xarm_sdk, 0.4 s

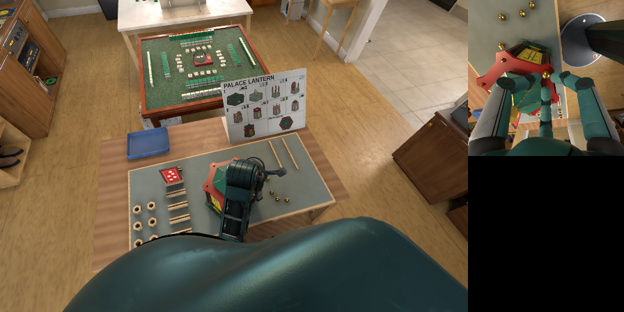R 292 -258 223, 0 0 -100, -46 89 0, 20, tips 0 -18 152, 16 9 152, -16 9 152. Base. Head -37 57. Camera 86 -42 893, 44 -33 -84, -60 -80 0
arm.set_servo_cartesian([292.3, -257.8, 223.1, 179.9, 0.2, -152.9])
arm.set_gripper_position(115)
arm.move_thumb(0.0, -18.4, 152.3)
arm.move_index(15.7, 9.1, 152.2)
arm.move_middle(-15.8, 9.1, 152.2)
base.move(0.0, 0.0, 0.0)
head.move(-36.9, 57.1)

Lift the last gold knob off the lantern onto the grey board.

arm.set_servo_cartesian([292.9, -257.4, 205.3, 179.9, 0.2, -152.9])
arm.set_gripper_position(117)
arm.move_thumb(0.0, -18.6, 152.3)
arm.move_index(16.2, 9.0, 152.3)
arm.move_middle(-16.3, 9.1, 152.3)
